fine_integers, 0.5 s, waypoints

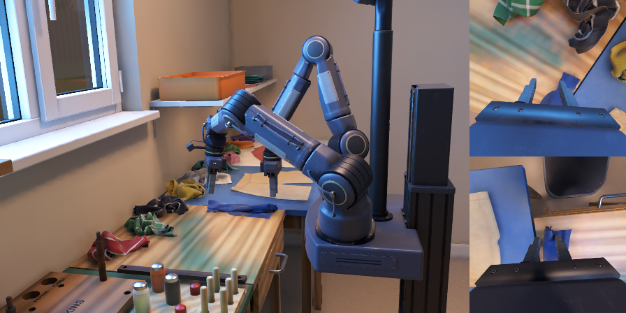R 321 -233 840, -1 0 -100, 0 100 0, 31. L 532 -138 877, 17 1 -99, 41 -91 6, 46. Base. Camera 41 1355 1353, 25 -94 -23, -97 -25 -4
32103,-23263,83991,1,-31337,-46,3057,53249,-13774,87729,30320,6549,2550,4611,0,0,0

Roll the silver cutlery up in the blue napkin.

32340,-23426,81816,5,-31323,-75,3457,55127,-21116,82940,31190,1007,3445,5711,4,-5,-2
